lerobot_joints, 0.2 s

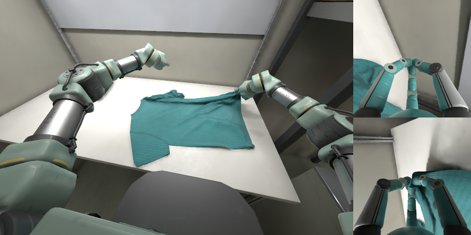R joints 82 30 -78 62 -147 65 54, 801 -259 97, 73 -2 -68, -57 53 -63, 1, tips 0 -10 143, 7 3 142, -8 3 142. L joints 95 29 -90 62 -146 51 52, 841 237 229, 90 0 -44, 43 24 87, 0, tips 0 7 147, 6 -4 147, -6 -4 147. Torso joints 260. Base. Camera 108 15 499, 70 14 -70, 19 -98 0
{"right_j1.pos": 82.3, "right_j2.pos": 29.7, "right_j3.pos": -77.9, "right_j4.pos": 62.1, "right_j5.pos": -146.7, "right_j6.pos": 65.0, "right_j7.pos": 54.3, "right_grip.pos": 1, "right_thumb_x.pos": 0.0, "right_thumb_y.pos": -9.9, "right_thumb_z.pos": 143.0, "right_index_x.pos": 7.5, "right_index_y.pos": 2.6, "right_index_z.pos": 141.9, "right_middle_x.pos": -7.6, "right_middle_y.pos": 3.3, "right_middle_z.pos": 141.7, "left_j1.pos": 95.0, "left_j2.pos": 28.6, "left_j3.pos": -89.7, "left_j4.pos": 61.7, "left_j5.pos": -145.9, "left_j6.pos": 51.1, "left_j7.pos": 51.8, "left_grip.pos": 0, "left_thumb_x.pos": 0.0, "left_thumb_y.pos": 7.5, "left_thumb_z.pos": 147.0, "left_index_x.pos": 6.5, "left_index_y.pos": -3.6, "left_index_z.pos": 147.3, "left_middle_x.pos": -6.2, "left_middle_y.pos": -3.6, "left_middle_z.pos": 147.1, "t1.pos": 260.2, "forward.pos": 0.0, "left.pos": 0.0, "turn_left.pos": 0.0}

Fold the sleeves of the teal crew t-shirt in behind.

{"right_j1.pos": 82.3, "right_j2.pos": 29.7, "right_j3.pos": -77.9, "right_j4.pos": 62.1, "right_j5.pos": -146.7, "right_j6.pos": 65.0, "right_j7.pos": 54.3, "right_grip.pos": 16, "right_thumb_x.pos": 0.0, "right_thumb_y.pos": 11.8, "right_thumb_z.pos": 128.7, "right_index_x.pos": -20.4, "right_index_y.pos": -12.2, "right_index_z.pos": 117.9, "right_middle_x.pos": 18.8, "right_middle_y.pos": -10.4, "right_middle_z.pos": 119.5, "left_j1.pos": 94.5, "left_j2.pos": 28.3, "left_j3.pos": -90.4, "left_j4.pos": 62.2, "left_j5.pos": -145.0, "left_j6.pos": 52.4, "left_j7.pos": 51.0, "left_grip.pos": 4, "left_thumb_x.pos": 0.0, "left_thumb_y.pos": 11.0, "left_thumb_z.pos": 146.0, "left_index_x.pos": 8.9, "left_index_y.pos": -5.6, "left_index_z.pos": 146.2, "left_middle_x.pos": -9.3, "left_middle_y.pos": -5.7, "left_middle_z.pos": 146.1, "t1.pos": 260.2, "forward.pos": -0.1, "left.pos": 0.1, "turn_left.pos": 0.0}
